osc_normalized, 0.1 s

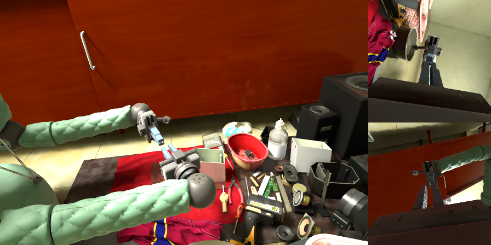R 686 111 282, -40 91 0, -91 -41 1, 14. L 662 158 285, 41 -91 -5, 2 -5 100, 5. Camera 756 -497 749, -1 85 -52, 99 -6 -10

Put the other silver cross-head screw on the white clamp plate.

[-0.012, -0.031, 0.016, 0.000, 0.000, 0.000, 0.74, 0.031, 0.012, -0.015, 0.012, 0.006, 0.000, 1.00]
